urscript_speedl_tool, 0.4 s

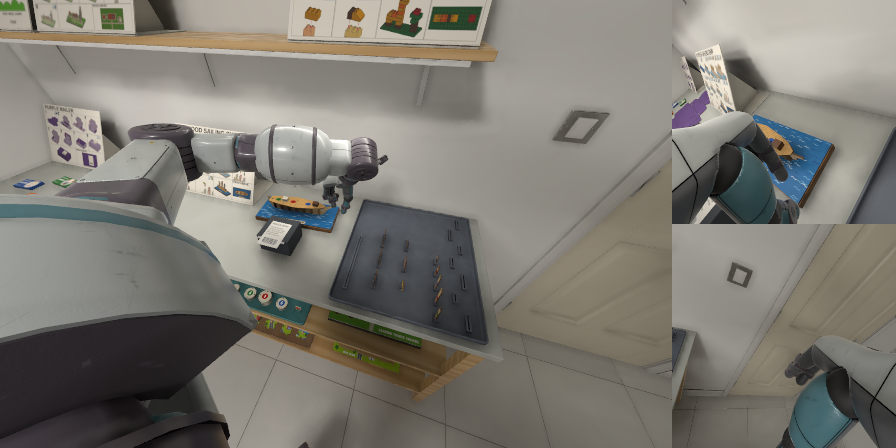R 557 144 94, 0 100 0, 74 0 68, 119, tips 21 -14 152, 30 130 154, 6 130 155. L 8 506 615, 4 100 -3, 71 -5 -71, 14, tips 22 -34 153, 23 -82 155, 8 -54 93. Base. Head 48 44. Camera 641, 0 69 72, 100 0 0

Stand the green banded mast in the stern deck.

speedl(in_tool([0.000, 0.000, 0.000, 0.00, 0.00, 0.00]), a=5) # right
rq_move(0) # right
set_thumb([0.000, 0.000, 0.000]) # right
set_index([0.000, 0.000, 0.000]) # right
set_middle([0.000, 0.000, 0.000]) # right
speedl(in_tool([-0.009, 0.126, 0.009, -0.02, 0.00, 0.68]), a=5) # left
rq_move(224) # left
set_thumb([0.000, 0.000, 0.000]) # left
set_index([0.000, 0.000, 0.000]) # left
set_middle([0.000, 0.000, 0.000]) # left
set_base([0.000, 0.000, 0.000])
set_head([0.00, 0.00])
